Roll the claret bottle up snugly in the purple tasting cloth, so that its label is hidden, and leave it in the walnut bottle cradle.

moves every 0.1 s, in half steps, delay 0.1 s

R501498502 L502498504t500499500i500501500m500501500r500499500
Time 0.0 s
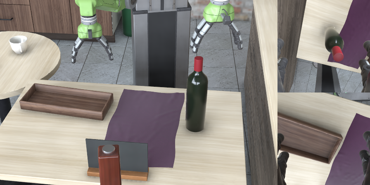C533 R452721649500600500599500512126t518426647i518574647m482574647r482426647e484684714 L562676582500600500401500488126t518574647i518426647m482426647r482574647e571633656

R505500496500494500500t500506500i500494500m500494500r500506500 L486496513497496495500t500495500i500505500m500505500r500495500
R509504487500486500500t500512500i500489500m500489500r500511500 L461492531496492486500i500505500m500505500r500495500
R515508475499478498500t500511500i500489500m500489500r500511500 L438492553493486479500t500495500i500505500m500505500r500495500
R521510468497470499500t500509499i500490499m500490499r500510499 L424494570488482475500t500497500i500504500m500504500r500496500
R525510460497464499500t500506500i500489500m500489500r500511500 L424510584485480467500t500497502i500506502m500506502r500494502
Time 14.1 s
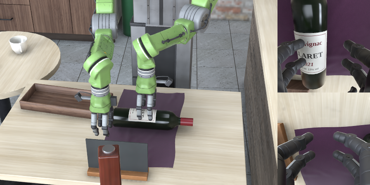C533 R467747564500600500517500599032t518476646i518524647m482524647r482476647e468685641 L505742583500600500484500401059t518539647i518464646m482463646r482538647e550681645

R517520477 L519508433t500489500i500511500m500511500r500488500
R519520476 L523522435t500488500i500505500m500505500r500495500
R516524478 L524530436t500494500i500504500m500504500r500495500
R513526481 L525536438t500498499i500501500m500501500
R511524485 L524536442t500494498i500509498m500509498r500490498
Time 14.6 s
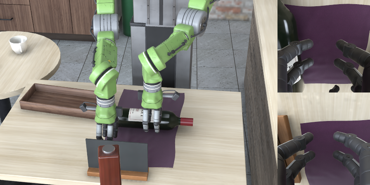C533 R471754558500600500516500599032t518476646i518524647m482524647r482476647e470682634 L511747565500600500485500401036t518527647i518475646m482475647r482526647e547679632

R511524488 L524538445t500497500i500501500m500501500r500499500
R506522492 L520538450t500495499i500505499m500506499r500494498
R506520495 L517538459t500501501i500497501m500497501r500503501
R505516496 L512534468i500497501
R503516500 L509530476
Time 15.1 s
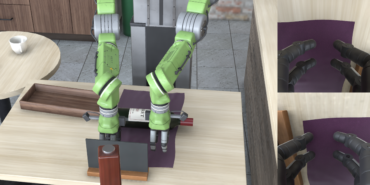C533 R474761555500600500516500599032t518476646i518524647m482524647r482476647e471680630 L516758551500600500485500401029t518524647i518478646m482478646r482522646e546677620

R502512499 L505526482r500502500
R501514502 L505524488
R501510502 L503520495
R501508502 L502516499
R500504503 L500508500
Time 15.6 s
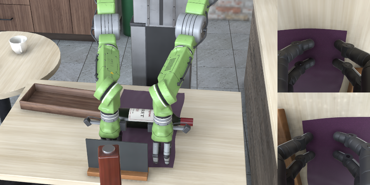C533 R474764554500600500516500599032t518476646i518524647m482524647r482476647e471679628 L517764548500600500485500401032t518524647i518476647m482476646r482524646e545675616

R500504503
hold
hold
Rt500505500i500495500m500496500r500505500 Lt500495500i500505500m500504500r500495500
hold
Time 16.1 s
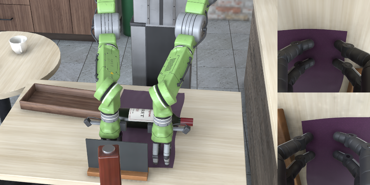C533 R474764554500600500516500599028t518478646i518522646m482522646r482478647e471679628 L517764547500600499485499401028t518522647i518477646m482477646r482522646e544675615

Rm500496500r500505500 Lt500495500
Rt500505500i500495500m500495500r500505500 Lt500495500i500504500m500504500r500495500
R500502500i500495500r500505500 Lt500495500i500504500m500504500
Rt500505500i500495500m500495500r500505500 Lt500495500i500504500m500504500r500496500
Rt500505500i500495500m500495500r500505500 Lt500495500i500505500m500505500r500495500
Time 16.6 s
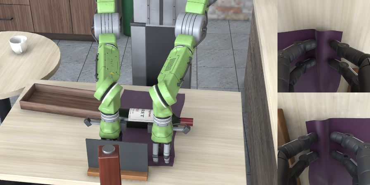C533 R474764554500600500516500599016t518485646i518518647m482519647r482485646e471679628 L517764548500600499485499401017t518514647i518481646m482479646r482516646e544675615

Rt500505500i500495500m500495500r500505500 Lt500495500
R500504500t500505500i500494500m500495500r500505500 Lt500495500i500505500m500505500r500496500
Rt500505500i500494500m500494500r500505500 Lt500495500i500505500m500505500r500495500
Rt500505500i500494500r500505500 Lt500495500i500505500
R498502501t500505500i500494500m500494500r500505500 Lt500495500i500505500m500505500r500495500
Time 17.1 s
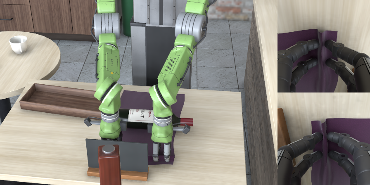C533 R474764554500600500516500599004t518492647i518513647m482514647r482491647e471679628 L517764548500600499485499401005t518507646i518486647m482482647r482510646e544675615

Rt500505500i500493499m500494499r500505500 Lt500495500i500505500m500505500r500495500
R499504498t500505500i500493499m500494499r500505500 Lt500495500i500505500m500505500r500495500
Rt500505500i500498499m500494500r500505500 Li500502500m500505500r500495500
Rt500502500m500494500r500505500 Lt500498500i500501500m500506500r500495500
R498504501t500503498i500495498m500496498r500503498 Lt500500499m500505500r500496500
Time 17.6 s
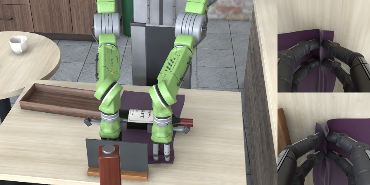C533 R474763554500600500516500599000t518496648i518512648m482512648r482496648e471679628 L517764547500600499485499401001t519503647i518486647m482487647r482504647e544675615

R498504501t500508496i500488495m500489495r500509495 Lm500506500
Rt500512495i500482493m500484493r500515492 Lt500498499i500503499m500503499r500497499
Rt500514493i500480491m500481491r500518491 Lt500493498i500509497m500509496r500492496
L503508503t500490496i500514494m500514494r500486493
Rt500513493m500481492 L501506504t500488494i500517492m500517492r500484491
L502506506
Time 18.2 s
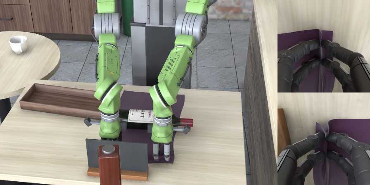C533 R474764554500600500516500599000t518496648i518512648m482512647r482496647e471679628 L517764547500600499485499401000t518502647i518486647m482488647r482503647e544675615

Li500517493
hold
hold
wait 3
R498492507500498500500 L503494513
R498478515 L506480522
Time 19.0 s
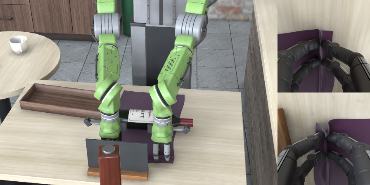C533 R474763554500600500515500599000t518496647i518512647m482511647r482496647e471680629 L517763548500600499485500401000t518502647i518486647m482488647r482503647e545676616

R501456528 L505458530
R504438541 L507438542502500499500
R508428554 L509428556
R508426564 L511426565
R509432571 L511432570
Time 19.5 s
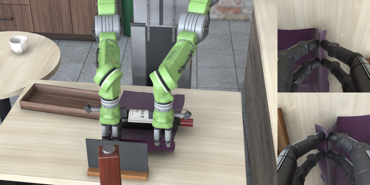C533 R475748565500600499515501599000t518496647i518512647m482511647r482496647e471686643 L519749559500600499485499401000t519502647i518486647m482488647r482503647e550679631

R511440576 L512440575
R511452583 L514452583
R512466590 L515466590
R512484590 L514484592
R511498586 L514498586
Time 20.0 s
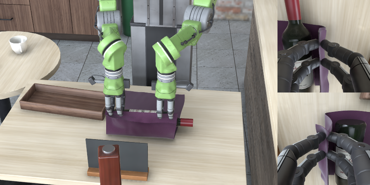C533 R478737584500600499515501599000t518496647i518512648m482511647r482496647e470690662 L522738578500600499485499401000t519502647i518486647m482488647r482503647e557681650

R508508573 L511508573
R506514559 L509514559
R507520550 L508518549
R505522546 L508520546
R506524543 L507522544
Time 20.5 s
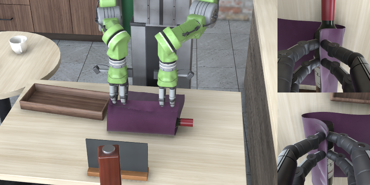C533 R481741602500600500515500599000t518496647i518512648m482511647r482496647e469692677 L524741595500600500485500401000t519502647i518486647m482488647r482503647e563683662

R506526540 L507526542
R505530536 L508530536
R502532530 L507532529
R501532523 L504532523
R500528516 L503528516
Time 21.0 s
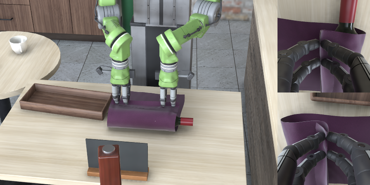C533 R482747609500600500515500599000t518496647i518512648m482511647r482496647e468694685 L525748603501600500485500401000t519502647i518486647m482488647r482503647e566685668

R501518510 L502518509
hold
hold
L501500502
hold
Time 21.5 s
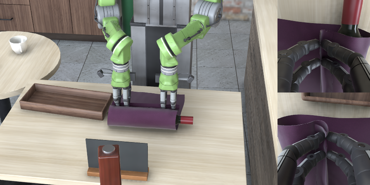C533 R482750611500600500515500599000t518496647i518512648m482511647r482496647e467694686 L526751605500600500485500401000t519502647i518486647m482488647r482502646e567686669

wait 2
R499502508 L502500509
R500502516t500509495i500484493m500486493r500512493 L503502516t500494496i500514494m500513494r500490494
R502502517t500495498i500497497m500498497r500497497 L503502519t500507499i500503498m500502498r500504499
R502500517t500483499i500509499m500510499r500484499 L505500517t500519500i500493499m500491499r500518500
R501494513t500481500i500514500m500513500r500481500 L503494513t500521500i500489500m500487500r500521500
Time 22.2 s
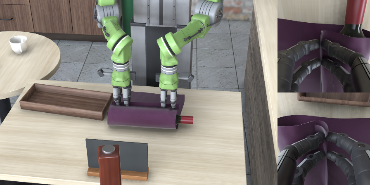C533 R482751613500600500515500599001t518493646i518510646m482511646r482494646e467694689 L526751607501600500485500401001t519505646i518488646m482489646r482505646e569686671

R502486509t500484500i500514501m500514501r500482501 L502488509t500516501m500487501r500518501
R501472504t500493500m500507500r500491500 L500472506t500506500m500493501r500509500
R500460503t500499500i500502500r500497500 L500458503
R500452497e500496497 L499452498e497478497
R499454490e504488480 L498454489e496486495
